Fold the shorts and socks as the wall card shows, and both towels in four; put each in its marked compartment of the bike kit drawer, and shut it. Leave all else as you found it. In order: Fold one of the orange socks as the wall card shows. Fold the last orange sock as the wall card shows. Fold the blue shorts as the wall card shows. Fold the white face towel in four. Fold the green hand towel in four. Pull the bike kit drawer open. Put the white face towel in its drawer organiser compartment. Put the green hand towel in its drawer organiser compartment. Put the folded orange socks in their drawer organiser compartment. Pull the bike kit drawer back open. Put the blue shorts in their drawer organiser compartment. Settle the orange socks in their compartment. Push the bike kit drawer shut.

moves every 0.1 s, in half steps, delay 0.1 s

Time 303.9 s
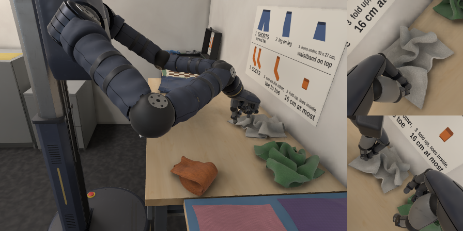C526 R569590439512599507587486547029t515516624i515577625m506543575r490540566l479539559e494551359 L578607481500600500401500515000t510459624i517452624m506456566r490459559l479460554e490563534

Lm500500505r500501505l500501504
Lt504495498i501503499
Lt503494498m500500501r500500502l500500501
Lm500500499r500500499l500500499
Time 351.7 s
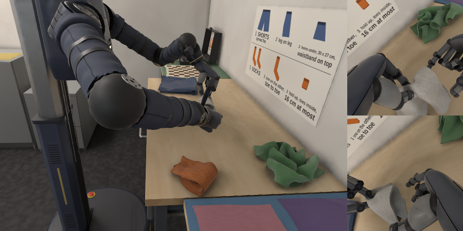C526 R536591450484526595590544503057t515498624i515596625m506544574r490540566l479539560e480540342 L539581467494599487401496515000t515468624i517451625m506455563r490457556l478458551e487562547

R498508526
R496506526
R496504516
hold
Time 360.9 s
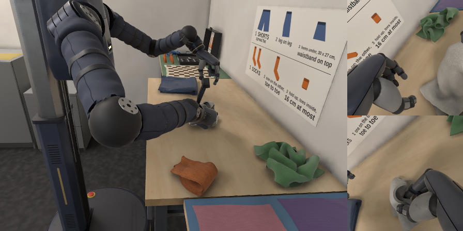C526 R534592457484526595590544503000t515536625i517551625m506545562r490543556l478542551e479548344 L544574494505599487410511543022t515479624i515427625m506457574r490459565l478461559e476556570

L515504549499514494500
L508502527
hold
L500502500
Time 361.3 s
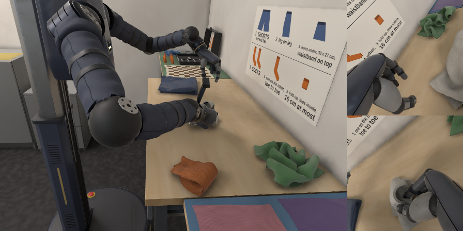C526 R534592457484526595590544503000t515536625i517551625m506545562r490543556l478542551e479548344 L547575503508599486415514551022t515479624i515427625m506457574r490459565l478461559e469554578

hold
hold
hold
R500492500495498497500
R502482500487496495500
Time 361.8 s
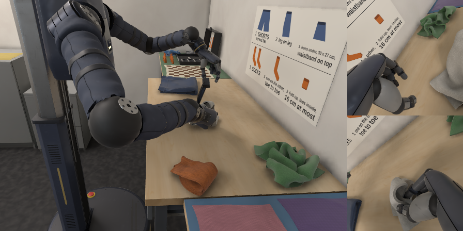C526 R534592457484527595590544503000t515536625i517551625m506545562r490543556l478542551e479548344 L547575503508599486415514550022t515479624i515427625m506457574r490459565l478461559e469554578

R502472500477494492500
R504468501471492491500i506470484
R503464503469492490500
R503464503469492490500
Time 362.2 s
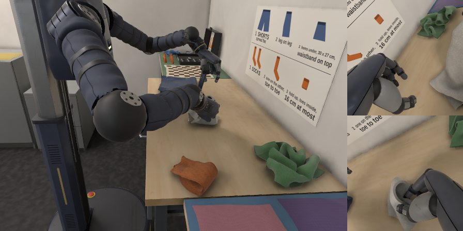C526 R534587457482544588592539500000t515536625i517551625m506545562r490543556l478542551e481545344 L547575503508599486415514550022t515479624i515427625m506457574r490459565l478461559e469554578

R504464501469492490500
R502464500469490490500
R502464500469490490500
R504464501469492490500
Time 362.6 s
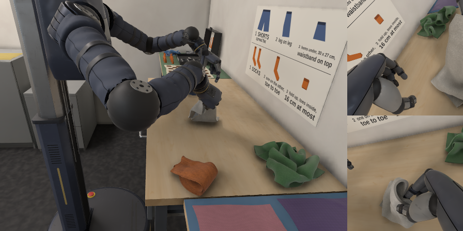C526 R535580456480564574595532497000t515536625i517551625m506545562r490543556l478542551e487541347 L547575503508599486415514550022t515479624i515427625m506457574r490459565l478461559e469554578

R502464500469492490500
R502466500469492490500
R502466499469492490500e537472526
R502464499469492490500e538466528
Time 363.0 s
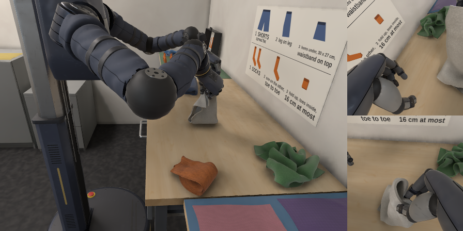C526 R536572455482583553597523496000t515536625i517551626m506545562r490543556l478542551e497535353 L547575503508599486415514550022t515479624i515427625m506457574r490459565l478461559e469554578

R503464497469490490500
R504464493469490490500
R503466488469492492500
R503466486469492490500
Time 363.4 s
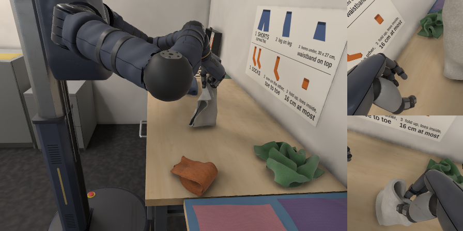C526 R536565453485593534599517498000t516536625i517551626m506545562r490543556l478542551e502529357 L547575503508599486415514550022t515479624i515427625m506457574r490459565l478461559e469554578

R504466484469492490500
R502466482469492490500
R503468480469492490500
R504470476467492490500
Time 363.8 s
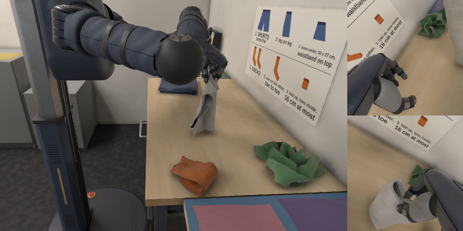C526 R537558449491599511600509501000t516536625i517551626m506545562r490543556l478542551e507523362 L547575503508599486415514550022t515479624i515427625m506457574r490459565l478461559e469554578

R505474472467492490500
R506476468469492490500
R507480463471492493500
R506482460475492494500e494476490
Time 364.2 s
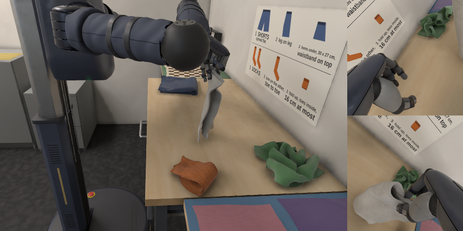C526 R539553441498599487600503506000t516536625i517551626m506545562r490543556l478542551e510517365 L547575503508599486415514550022t515479624i515427625m506457574r490459565l478461559e469554578

R505486464481494493500e491476487
R504492474487496495500e494488492
R501496486492498498500
hold
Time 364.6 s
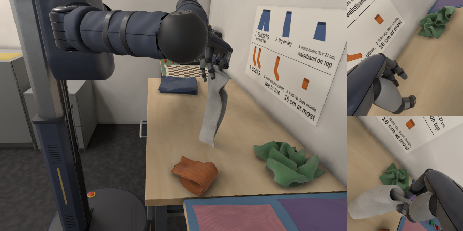C526 R540550434502597475600500510000t516536625i517551626m506545562r490543556l478542551e508512363 L547575503508599486415514550022t515479624i515427625m506457574r490459565l478461559e469554578

hold
hold
hold
hold
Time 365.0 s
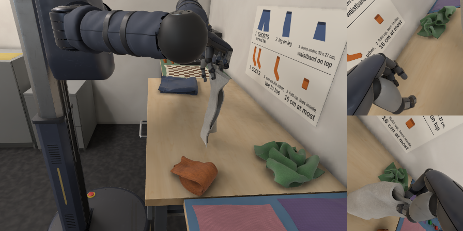C526 R540550434502597474600500510000t516536625i517551626m506545562r490543556l478542551e508512363 L547575503508599486415514550022t515479624i515427625m506457574r490459565l478461559e469554578

hold
hold
hold
hold
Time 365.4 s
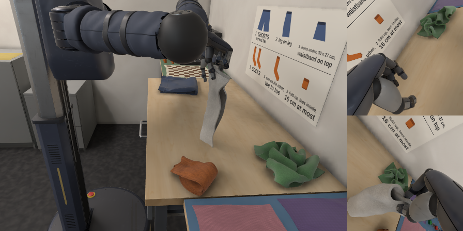C526 R540550434502597474600500510000t516536625i517551626m506545562r490543556l478542551e508512363 L547575503508599486415514550022t515479624i515427625m506457574r490459565l478461559e469554578

hold
hold
hold
hold
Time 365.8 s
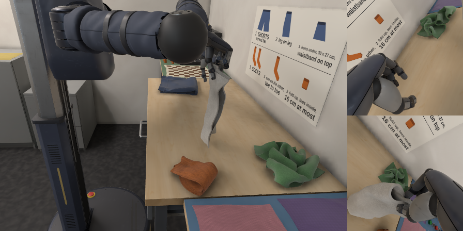C526 R540550434502597474600500510000t516536625i517551626m506545562r490543556l478542551e508512363 L547575503508599486415514550022t515479624i515427625m506457574r490459565l478461559e469554578

hold
hold
hold
hold
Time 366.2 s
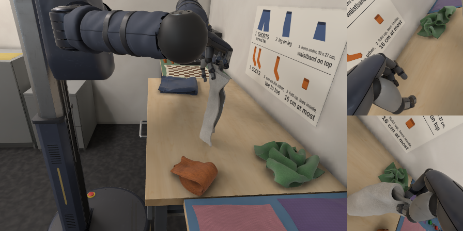C526 R540550434502597474600500510000t516536625i517551626m506545562r490543556l478542551e508512363 L547575503508599486415514550022t515479624i515427625m506457574r490459565l478461559e469554578

R498508501 L499502498500504498500
R494518501 L497504497500506498500
R488528499 L495506497500508498500
R484534498 L493506494499510498500
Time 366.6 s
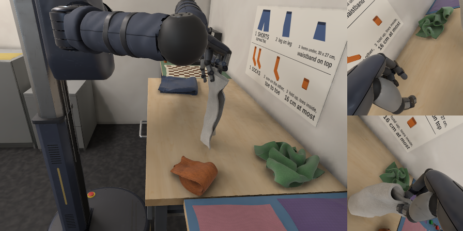C526 R539553434502597474600500510000t516536625i517551626m506545562r490543556l478542551e508513363 L546576503509599486416515553022t515479624i515427625m506457574r490459565l478461559e469554578

R480534499500500502500 L494508492499510496500
R478532499499500504500 L493508494499510496500
R474528498499500506500 L493508494499510498500
R471528499501500506500 L493510494499510498500
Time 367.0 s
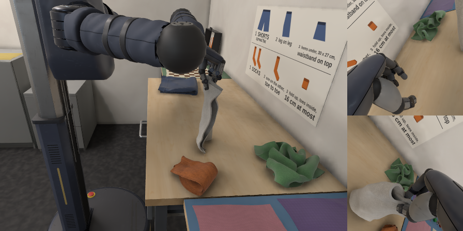C526 R535560433500597474600502510000t516536625i517551626m506545562r490543556l478542551e508517363 L545577501510598485421517559022t515479624i515427625m506457574r490459565l478461559e468555578

R467526498501500506500 L493510494499510496500
R466524498498500508500 L493508494499510496500
R466524498498500508500 L494508492499510498500
R467526498501500506500e498506500 L496508493499510498500
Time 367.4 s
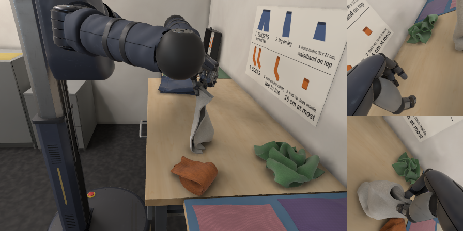C526 R526566433495596473599508509000t516536625i517551626m506545562r490543556l478542551e507521362 L544580499511598483427520566022t515479624i515427625m506457574r490459565l478461559e466556579

R469528499501500506500 L495508495499512496500
R469526499499500506500 L493508494499512496500
R469528499498500508500 L493508494499510498500
R472528497 L493508494500510498500
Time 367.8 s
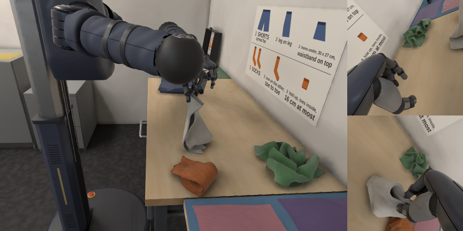C526 R519573433490596473599513509000t516536625i517551626m506545562r490543556l478542551e507523362 L542581498512597481434522571022t515479624i515427625m506457574r490459565l478461559e465557579

R474530498501500506500 L494508492501510496500
R472530497501500506500 L494508492499510496500
R472530497499500506500 L494510492499512498500
R473530500499500506500 L493510494499510498500
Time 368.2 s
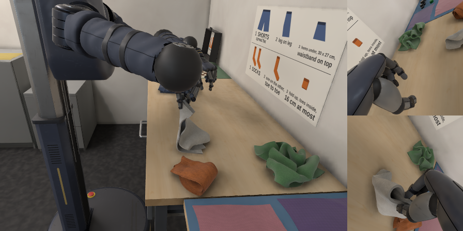C526 R513579432486595473598517509000t516536625i517551626m506545562r490543556l478542551e507527362 L541583496513597480440524577022t515479624i515427625m506457574r490459565l478461559e465557579

R475530500499500506500 L493508494499510498500
R480526499501500504500 L495506495499508498500
R484520498501500504500 L497506497499506498500
R488514497 L497504497500506498500
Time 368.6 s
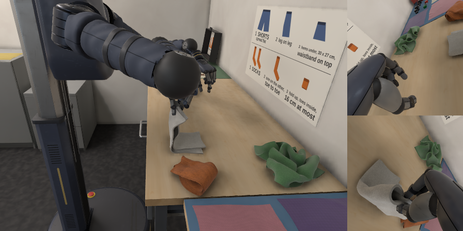C526 R509584432483595473598520509000t516536625i517551626m506545562r490543556l478542551e506530363 L540585495514597478445526579022t515479624i515427625m506457574r490459565l478461559e464558579

hold
R498502501
hold
hold
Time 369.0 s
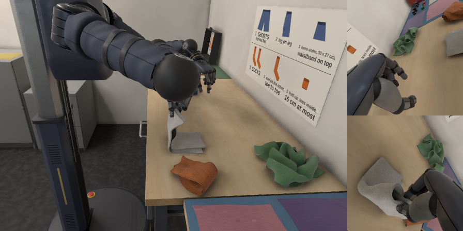C526 R508586432482595473597521509000t516536625i517551626m506545562r490543556l478542551e506532363 L540585495514597479447526581022t515479624i515427625m506457574r490459565l478461559e464558579

hold
hold
L498500500
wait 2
R506500499499500504500
R516504502498500508500
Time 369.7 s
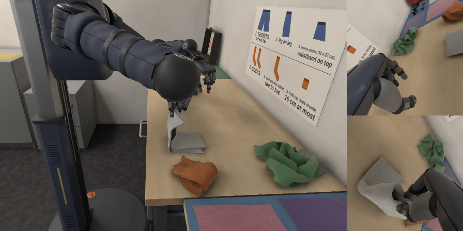C526 R508586432482595473597521509000t516536625i517551626m506545562r490543556l478542551e506532363 L540585495514597479447526581022t515479624i515427625m506457574r490459565l478461559e464558579

R527508507499500514500
R537514509499500520500e505490505
R541518508499500522500
R539520508499500522500
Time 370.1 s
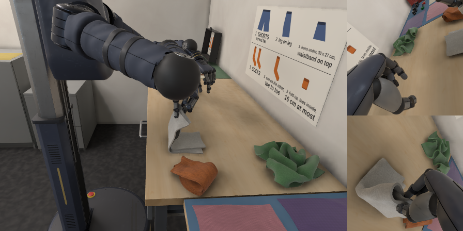C526 R513588433473592472595531509000t516536625i517551625m506545562r490543556l478542551e507531363 L540585495514597479447526581022t515479624i515427625m506457574r490459565l478461559e464558579

R537524509499500522500
R535526509497500520500
R533530508497500520500
R531534508500498518500
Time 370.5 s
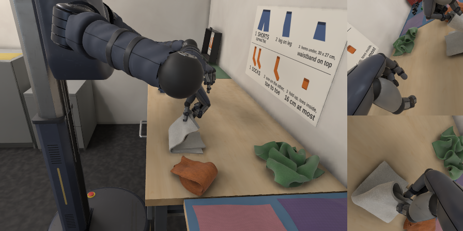C526 R521593435458586470588546508000t516536625i517551625m506545562r490543556l478542551e509532367 L540585495514597479447526581022t515479624i515427625m506457574r490459565l478461559e464558579

R527536507500500518500
R523538506498500518500
R519538505498500516500
R516534504499500514500
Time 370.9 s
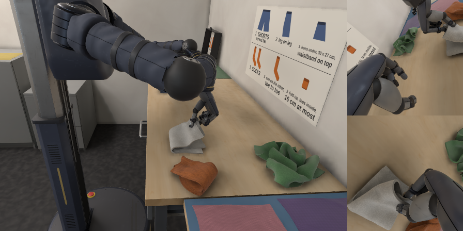C526 R526600436446578469580559508000t516536625i517551625m506545562r490543556l478542551e511535372 L540585495514597479447526581022t515479624i515427625m506457574r490459565l478461559e464558579

R512528503499500512500
R506522501500500508500
R504514501499500504500
hold
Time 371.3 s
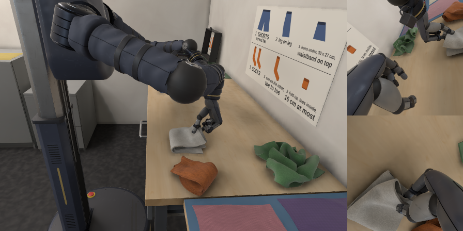C526 R529606437438572468574567507000t516536625i517551625m506545562r490543556l478542551e512539376 L540585495514597479447526581022t515479624i515427625m506457574r490459565l478461559e464558579

hold
hold
R500500500t502528488i505475487m500500501r499500501l500500501
R502500500t501513495i502492496m500499505r499499502l501498504
Rt499497499i499510500m500501508r500498506l501498506
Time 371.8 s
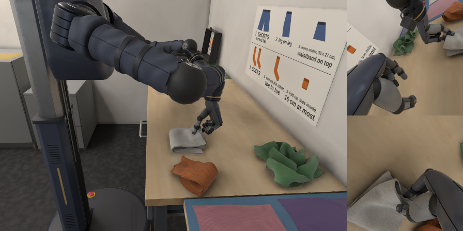C526 R529607437438572468574567507000t516536625i517551625m506545563r490543556l478542551e512539377 L540585495514597479447526581022t515479624i515427625m506457574r490459565l478461559e464558579

R502500500t499492500i498517501m500499509r500498508l501498507
Rt499490500i498514499m500499507r500499507
Rl500499503
Rt500497500i500501499
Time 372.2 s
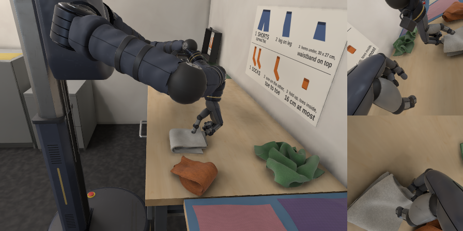C526 R530607437438572468574567507011t515529624i515566625m506543573r490540565l479539559e512539377 L540585495514597479447526581022t515479624i515427625m506457574r490459565l478461559e464558579

hold
R506498499t500501500
R518496500
R530492503502500499500
R540488504503500497500e510484511
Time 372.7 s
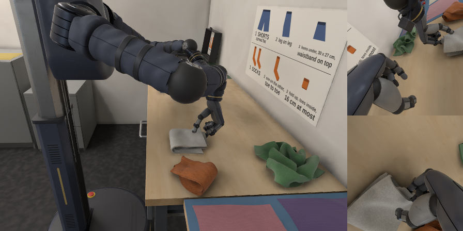C526 R531607437438572468574567507012t515528624i515567625m506543574r490540566l478539560e512539377 L540585495514597479447526581022t515479624i515427625m506457574r490459565l478461559e464558579

R543482502505498487500
R537476501511498474500
R532470497516498467500
R526466494517498465500
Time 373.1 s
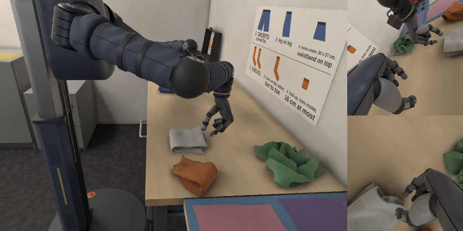C526 R540604438446579471580559511012t515528624i515567625m506543574r490540566l478539560e513535376 L540585495514597478447526581022t515479624i515427625m506457574r490459565l478461559e464558579

R522466495516498467500
R517466498513498470500
R511470497510498476500
R507478496509498482500
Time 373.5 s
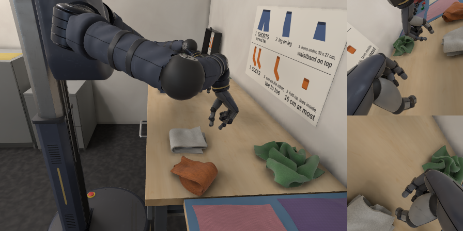C526 R546597437468593480592536518012t515528624i515567625m506543574r490540566l478539560e509533367 L540585495514597479447526581022t515479624i515427625m506457574r490459565l478461559e464558579

R503486497507498489500
R500494498
hold
hold
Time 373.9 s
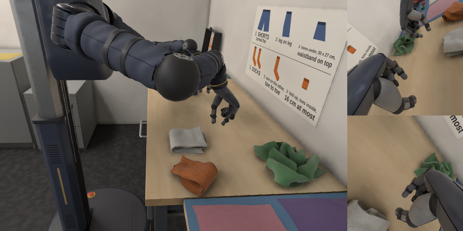C526 R547593437477596484594526520012t515528624i515567625m506543574r490540566l478539560e506532363 L540585495514597479447526581022t515479624i515427625m506457574r490459565l478461559e464558579

R508492483503496495500t500490500i499509500 L509500490500498500500t500507500i500494500
R520482462509492490500t500486500i499513500 L518502476500496500500
R530476437514486483500t500488500i500511500 L530504460502494500500
R536474420517482480500 L537504449502492500500
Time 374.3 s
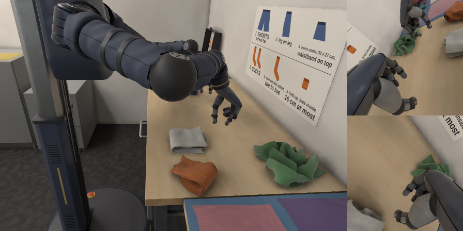C526 R550591433481597486595522524023t515520624i515574625m506543574r490540566l478539560e503531359 L542585493514597479446526580029t515483625i515423625m506457574r490459565l478461559e466559577

R536474412520482478500 L540504446501492502500
R533478409520484478500e422476431 L541506448501492502500
R530482411513494482500e433476446 L541506450502492500500
R528486410505506487500e446484462 L541506450502492500500
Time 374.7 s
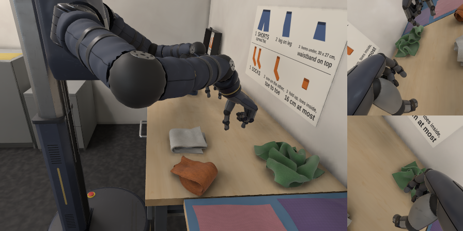C526 R558586415498600498593503538032t515514624i515579625m506543574r490540566l478539560e487527343 L550587482514597481441524577032t515486624i515421625m506457574r490459565l478461559e476561566

R526492410505514489500e452486470 L541506450502492500500
R523494405505516489500 L542504448502492500500
R518494410502514490500 L537504451502492500500
R515496421502512490500 L531504458502492499500
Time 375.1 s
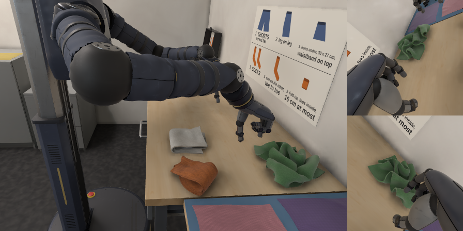C526 R564584395507600502595492530032t515514624i515579625m506543574r490540566l478539560e476523336 L559588471513598483436522574032t515486624i515421625m506457574r490459565l478461559e484561554

R511496439502508492500 L524504469502494499500
R507498456501506494500 L518502478500496500500
R503500478 L511500490
R501500494500502500500
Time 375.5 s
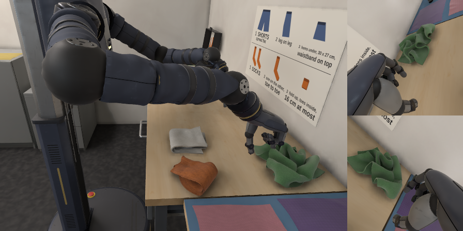C526 R567583380514599503596486523032t515514624i515579625m506543574r490540566l478539560e469522333 L565589463514598485433521571032t515486624i515421625m506457574r490459565l478461559e489560545

L500498500
hold
hold
hold
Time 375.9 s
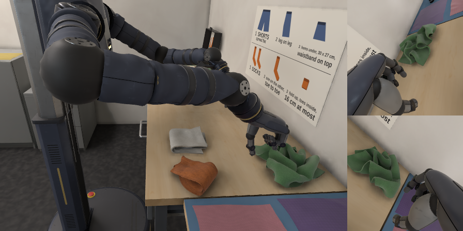C526 R567583380513599503596486523032t515514624i515579625m506543574r490540566l478539560e470522333 L566589463514598485433521571032t515486624i515421625m506457574r490459565l478461559e489560545

B500500496
B500500483
R499500498 B500500464
L499500496 B500500448
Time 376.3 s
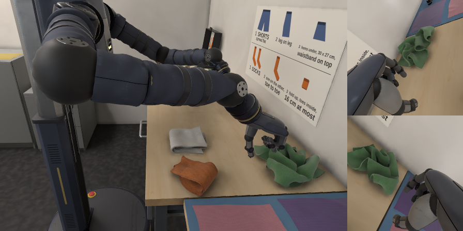C526 R564583376513599502597486520032t515514624i515579625m506543574r490540566l478539560e467522332 L566589458514598484435521573032t515486624i515421625m506457574r490459565l478461559e490560543

R495500493 B500500441
R497500495 L497500493 B500500441
B500500449
L500498504 B500500463
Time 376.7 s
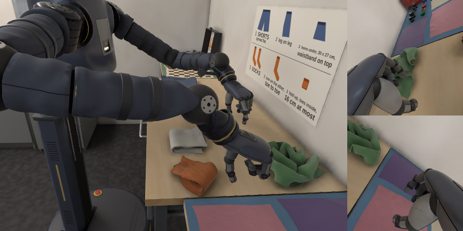C526 R546583349514599500599486503032t515514624i515579625m506543574r490540566l478539560e444522325 L562589431511598482449521583032t515486624i515421625m506457574r490459565l478461559e503560529

L502500506 B500500482
R502500506 L502500506
R504500506 L502500506
hold
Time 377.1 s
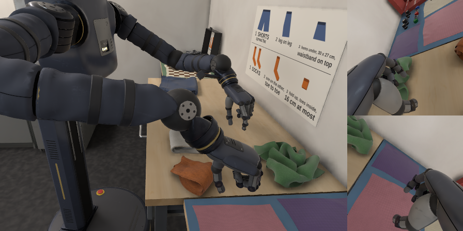C526 R541583344514599500599486498032t515514624i515579625m506543574r490540566l478539560e435522323 L561589424510598482453521586032t515486624i515421625m506457574r490459565l478461559e507560523

hold
hold
L512504500504506496500t500499500i500501500
L526508502508512492500
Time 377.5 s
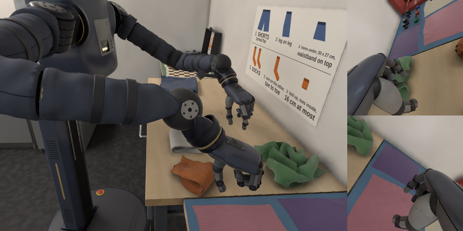C526 R541583344514599500599486498032t515514624i515579625m506543574r490540566l478539560e435522323 L561589424511598482455520587032t515486624i515421625m506457574r490459565l478461559e507559523

L540516501514516486500
L548524501518522482500
L548528501520524482500
L546532501520524482500
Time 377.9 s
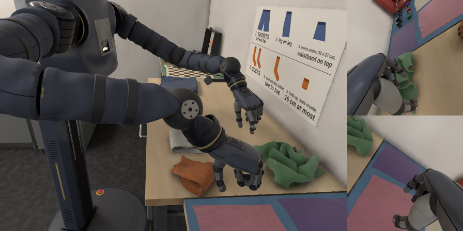C526 R541583344514599500599486498032t515514624i515579625m506543574r490540566l478539560e435522323 L570593425519598491468515594030t515485624i515422625m506457574r490459565l478461559e510556519

L540536499518524480500
L536538499518524480500
L532544500516522482500
L530548498512518484500
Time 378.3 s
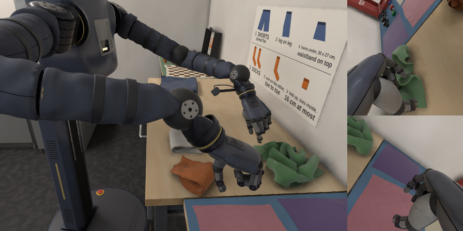C526 R541583344514599500599486498032t515514624i515579625m506543574r490540566l478539560e435522323 L579601425532595500487505599030t515485624i515422625m506457574r490459565l478461559e511552510

L522550498508514486500
L514546498506510488500e494502474
L508538500e498498482
L504526500500502498500e498498486
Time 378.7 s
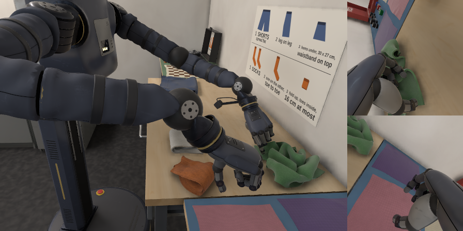C526 R541583344514599500599486498032t515514624i515579625m506543574r490540566l478539560e435522323 L584612425541591502497500600030t515485624i515422625m506457574r490459565l478461559e510552501

L500514500
L500504500
hold
hold
L500502502t500496500i500503501
